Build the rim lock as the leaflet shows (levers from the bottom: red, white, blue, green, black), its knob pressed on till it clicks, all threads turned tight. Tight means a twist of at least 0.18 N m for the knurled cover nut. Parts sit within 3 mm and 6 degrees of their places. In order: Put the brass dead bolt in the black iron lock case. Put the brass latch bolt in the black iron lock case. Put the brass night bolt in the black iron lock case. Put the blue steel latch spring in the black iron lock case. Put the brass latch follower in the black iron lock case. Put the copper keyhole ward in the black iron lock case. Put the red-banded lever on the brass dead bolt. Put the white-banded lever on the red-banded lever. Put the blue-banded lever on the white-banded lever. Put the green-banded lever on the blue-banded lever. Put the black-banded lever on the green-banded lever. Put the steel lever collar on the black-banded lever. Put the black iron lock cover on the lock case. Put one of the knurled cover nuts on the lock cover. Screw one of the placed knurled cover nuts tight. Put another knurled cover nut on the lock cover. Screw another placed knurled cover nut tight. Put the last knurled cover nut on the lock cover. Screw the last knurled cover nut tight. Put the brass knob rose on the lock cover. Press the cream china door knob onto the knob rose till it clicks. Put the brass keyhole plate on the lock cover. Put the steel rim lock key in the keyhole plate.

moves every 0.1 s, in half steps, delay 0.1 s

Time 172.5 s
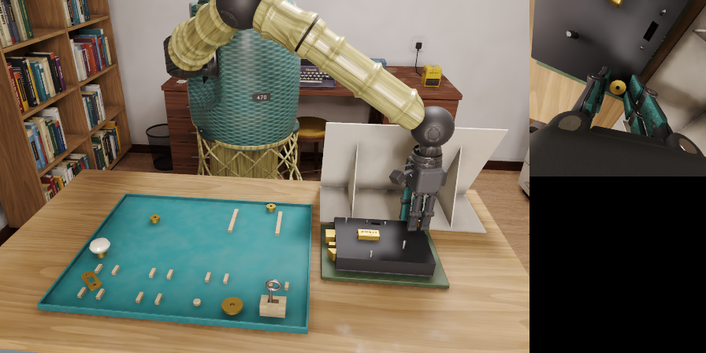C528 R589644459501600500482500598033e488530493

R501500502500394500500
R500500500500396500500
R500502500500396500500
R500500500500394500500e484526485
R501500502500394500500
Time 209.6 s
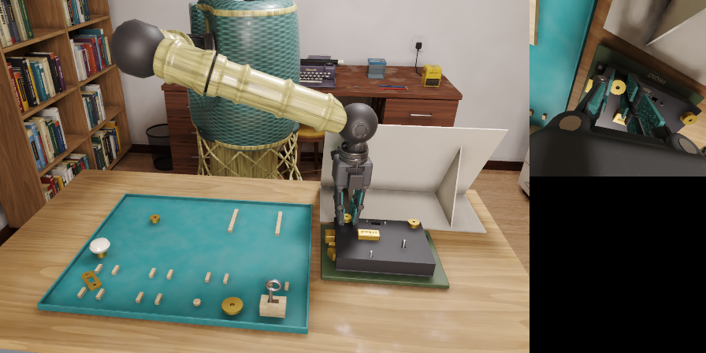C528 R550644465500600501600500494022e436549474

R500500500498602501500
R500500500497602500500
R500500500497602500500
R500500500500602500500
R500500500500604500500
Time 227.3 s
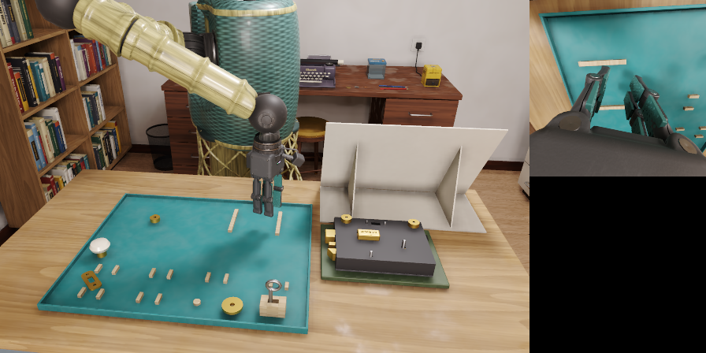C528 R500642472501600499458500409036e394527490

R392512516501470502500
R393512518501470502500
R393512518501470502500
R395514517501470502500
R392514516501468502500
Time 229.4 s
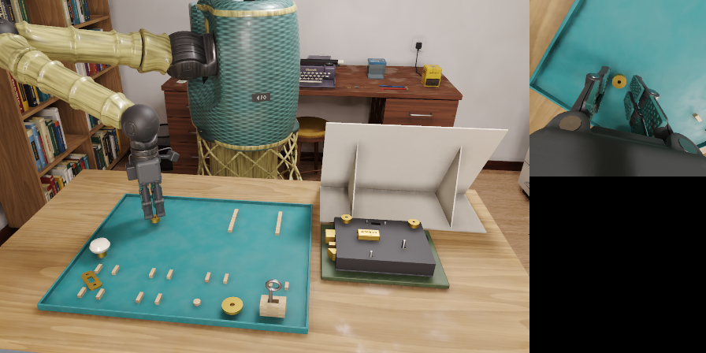C528 R428650483500600500536500407036e327555535

R502526499
R501520502
R501508502
hold
hold
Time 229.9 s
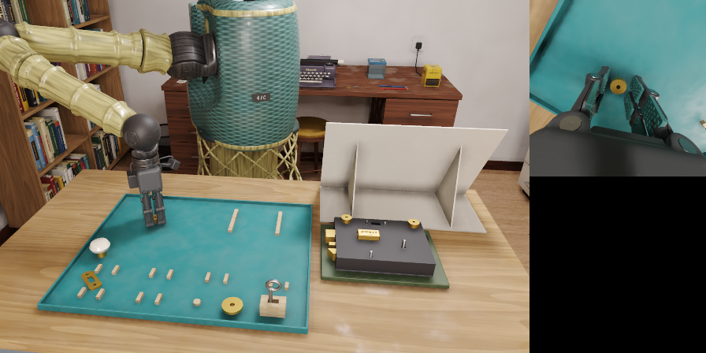C528 R428656482500600500536500407036e328555533

R500500500500500500464
hold
hold
hold
hold
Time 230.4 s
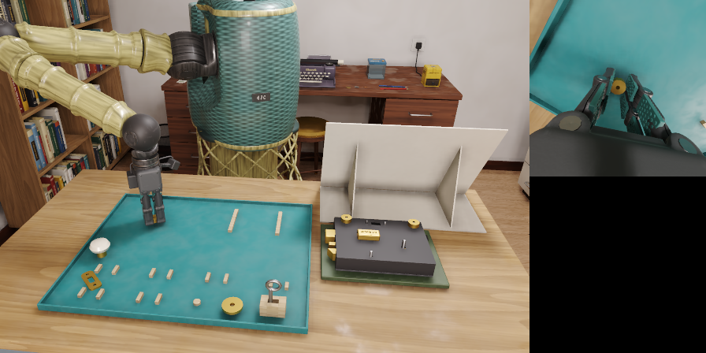C528 R428656482500600500536500407021e328556533

hold
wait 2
R512484496500498500500
R527472490
R556472478500496500500
R583480467500494500500
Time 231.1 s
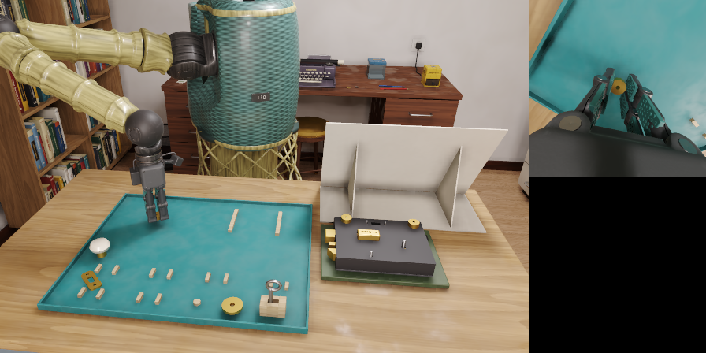C528 R432652481500600500537500407021e330553531

R598484461500494500500e588448411
R603484460499494498500
R601484461499494498500
R603484460499494498500
R603484460499494498500
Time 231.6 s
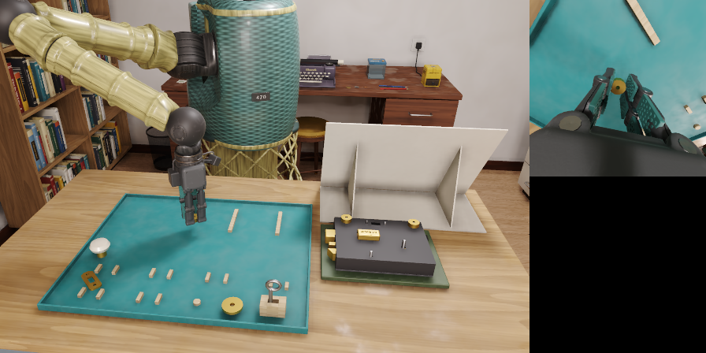C528 R459648470499600500542500409021e355539508

R603482460499494498500
R601482461499494498500
R603484460499494498500
R601486459499494498500
R601484459499492498500
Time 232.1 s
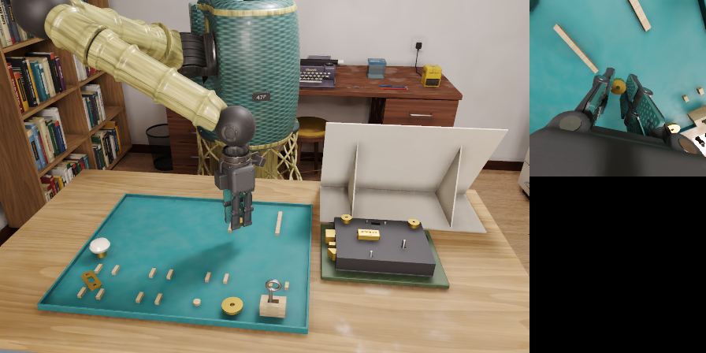C528 R488643459500600500548500412021e382533493

R600484460500494500500
R600484460500494500500
R601484459499494498500
R601484461499494498500
R601484461499494498500
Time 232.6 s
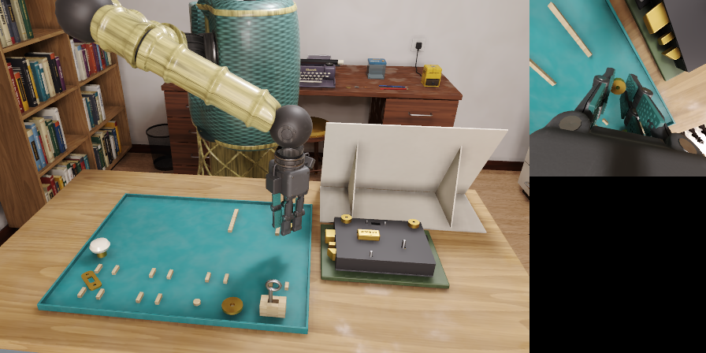C528 R516639449500600501553501415021e409533483

R601484459497494500500
R601486459497494500500
R601484459499494498500
R597484462499494498500
R588484464497494500500
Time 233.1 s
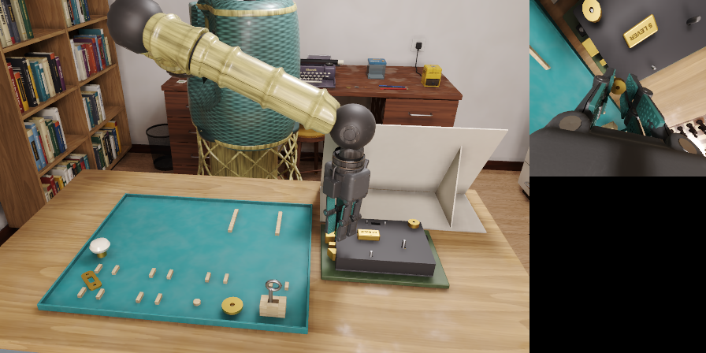C528 R544635438500600501558501418021e436537478

R567490472497494500500
R544492482497494500500
R520496490
hold
hold
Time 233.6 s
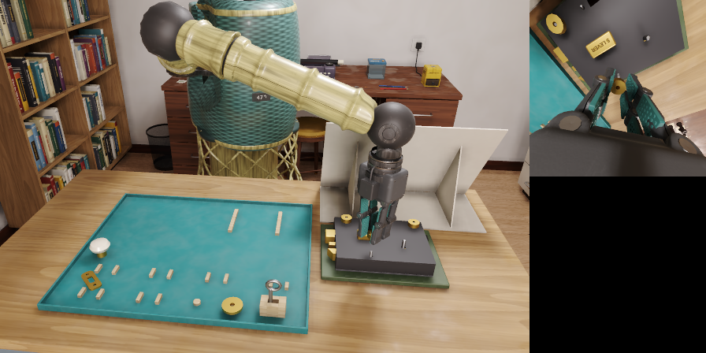C528 R558633432500600500562500421021e452542477

hold
hold
R500518500502500499500
R500536500
R500542500
R501534502
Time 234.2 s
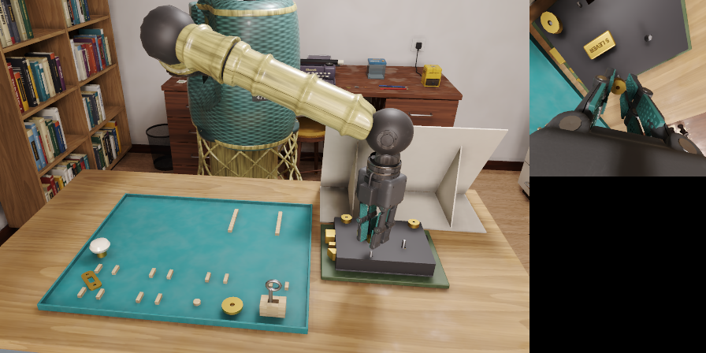C528 R558637432500600500562500421021e452544477

R501526502
R500518500499500498500
R500510500
hold
hold
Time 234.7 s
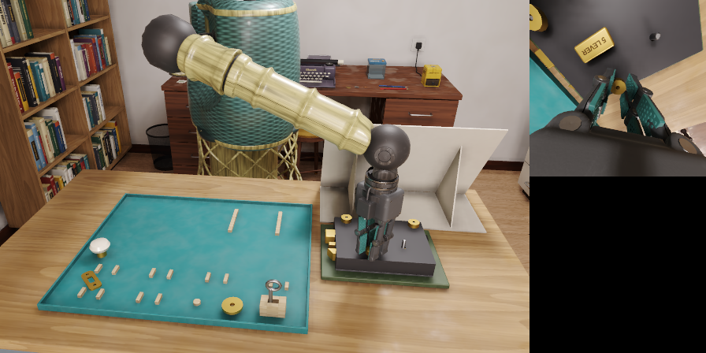C528 R558644432501600500562499421021e452547476

R500502500500542500500
R500502500500586500500
R500502500500600500500
R500502500501602502500e520470513
R500502500501600502500
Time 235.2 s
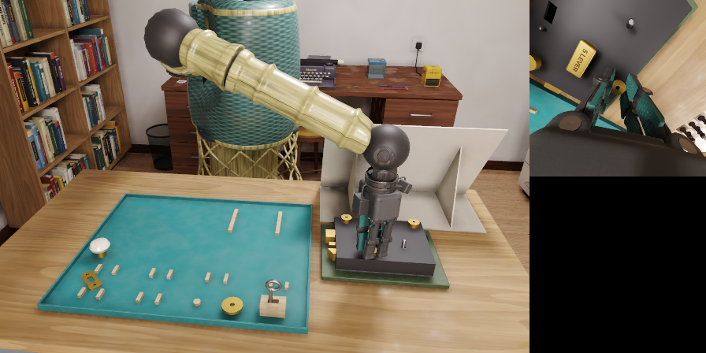C528 R558644432501600500514500401021e454544477

R500502500501602502500
R500502500500602500500
R500502500500602500500e526464518
R500502500501600502500
R500502500501600502500
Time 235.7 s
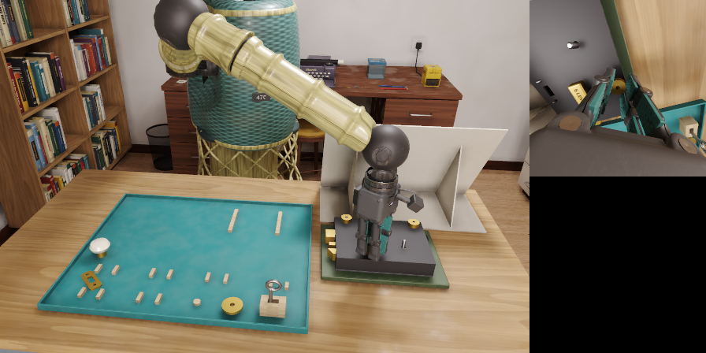C528 R558644432502600500426502433021e460535481

R500502500501602502500
R500502500501602502500
R500502500500600503500e539466526
R500502500500602503500
R500502500500602503500
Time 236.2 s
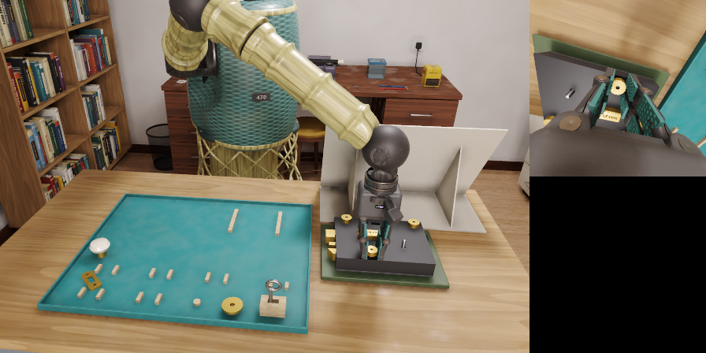C528 R558644432502600501403502524021e468527486

R498502501501600502500e542472529
R497502500501600502500
R498500501500600503500
R500500500500600503500
R500500500502602503500e554480535
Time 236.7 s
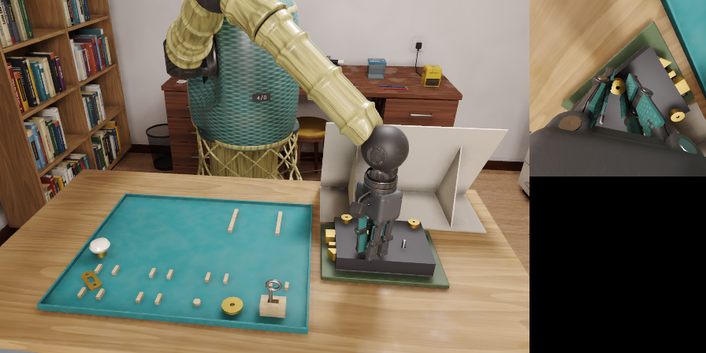C528 R558644432502600500465500594021e478519494

R500500500502600503500
R498500501500592503500e539488526
R498500501500556503500
R497500500501520502500
hold
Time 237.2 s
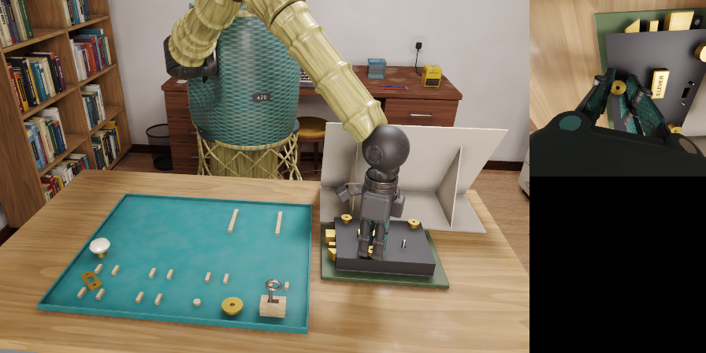C528 R558644432501600501546499589021e489516501

hold
R498500501500498500512
hold
R500500500
hold
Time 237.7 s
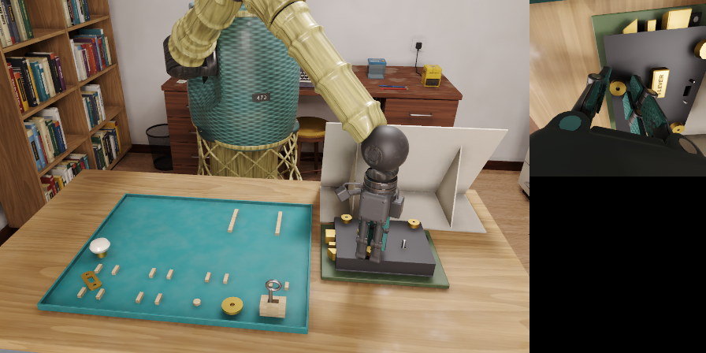C528 R558644432502600501547499588033e489516501

R503500500500492500500e492504493
R501500502500454500500e446522461
R497500500500414500500e419534443
R496500495500396500500
R500500500499392498500
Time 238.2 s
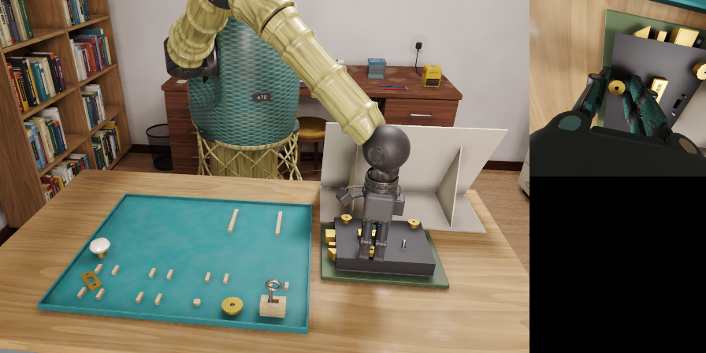C528 R558644432501600501515499599033e479520494

R504500505499394498500
R501498502500396500500
R499500498500396500500
R500502500499394498500
R501500502500394500500
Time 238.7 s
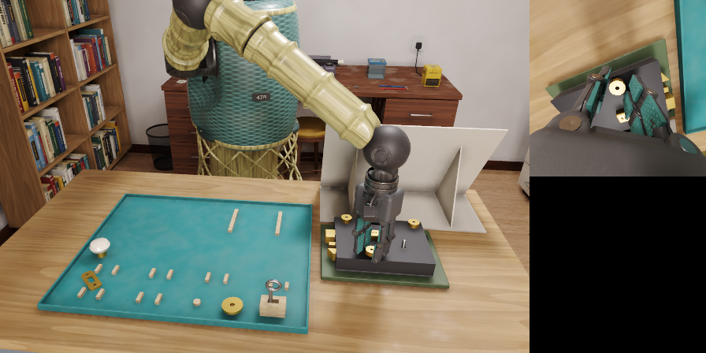C528 R558644432501600500423500564033e467528486

R500498500500394500500
R500500500502394499500e474532482
R500500500502394499500
R501500502499394498500
R501500502499394498500
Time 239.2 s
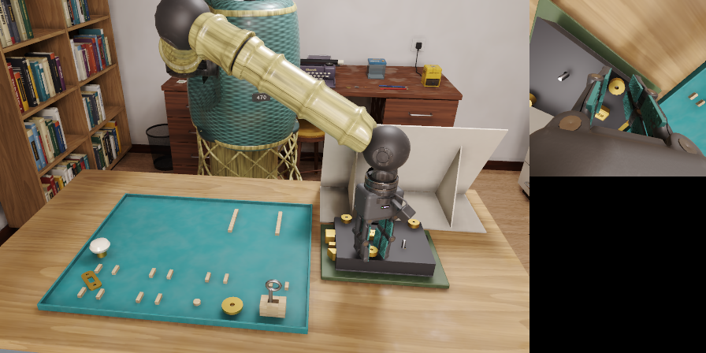C528 R558644432501600501406501467033e459537480

R500500500500394500500
R500500500500394500500
R500502500500396500500
R501500502500398500500e490522493
R501500502500398500500
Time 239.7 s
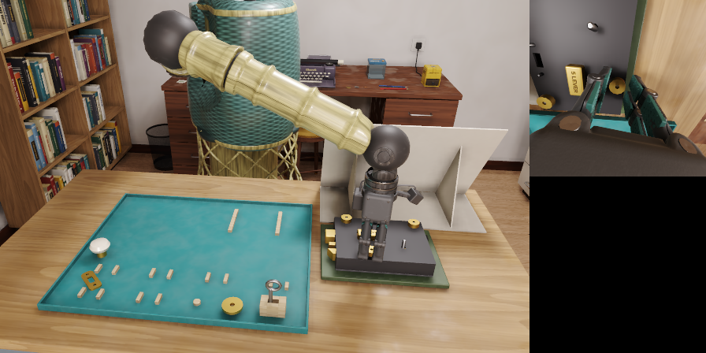C528 R558644432501600500479500402033e453546476

R501498502500398500500
R500500500500400500500
R500500500500400500500
R500500500500400500500
R501500502500398500500
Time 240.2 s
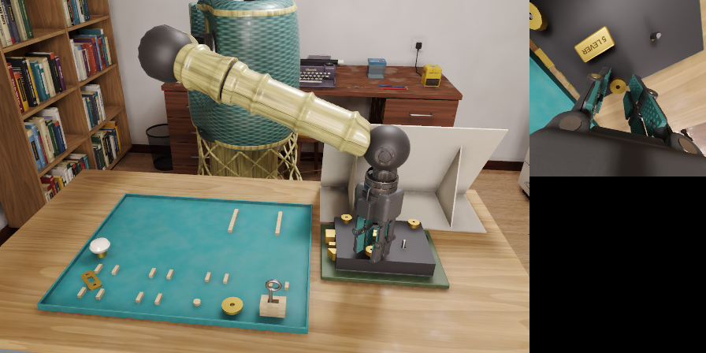C528 R558644432501600500569500428033e450553474

R500500500500398500500
R500500500500400500500
R500500500500400500500
R501500502500400500500
R501500502500400500500
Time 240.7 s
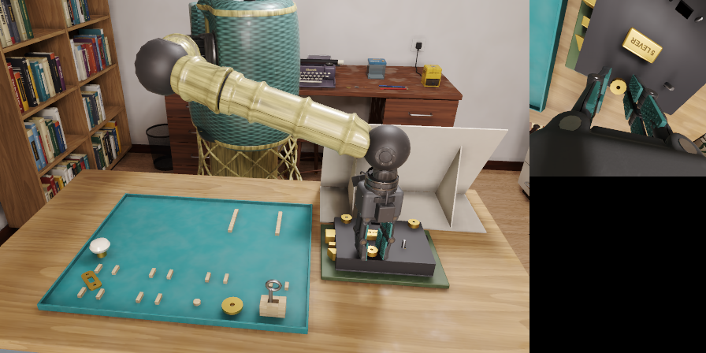C528 R558644432501600500598499518033e448559473

R501500502500398500500e491534494
R501498502500412500500e486562491
R500500500500442500500e487560492
R499502498500472500479
R500500500500492500500
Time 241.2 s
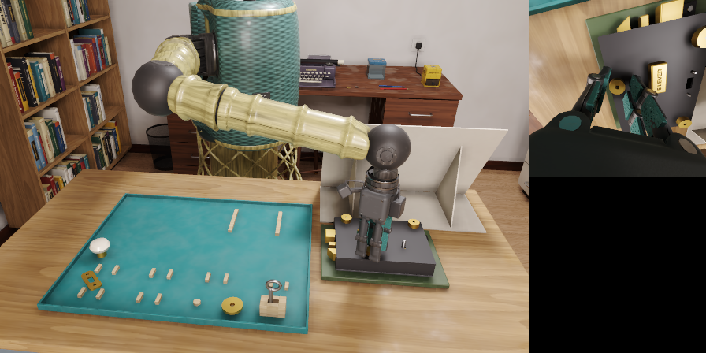C528 R558644432501600501554499584033e445570471

R501500502500512500500
R500500500500538500500
R500500500500562500500
R500500500500582500500
R500500500500594500500
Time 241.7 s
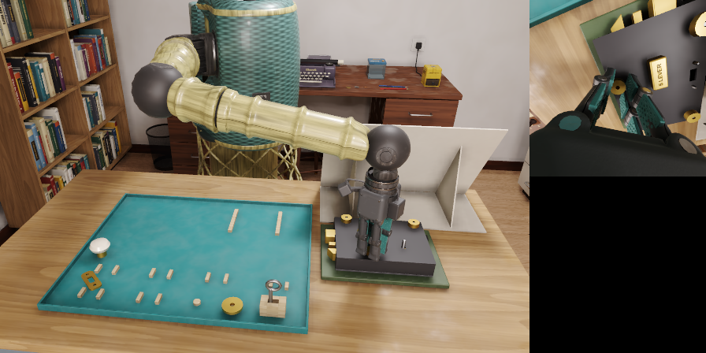C528 R558644432501600501571499570021e445570471

R500500500500598500500
R500500500500598500500
R500500500500598500500e498494501
R500500500501598502500
R500500500501600502500
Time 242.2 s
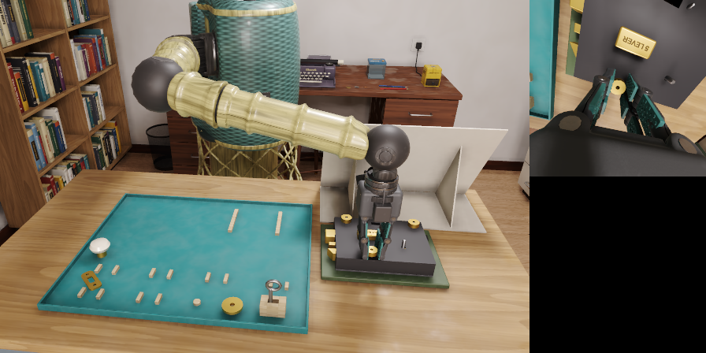C528 R558644432501600500599499485021e445567471

R500500500500598500500
R500500500500598500500
R500500500501598502500
R500500500501598502500
R500500500500598500500
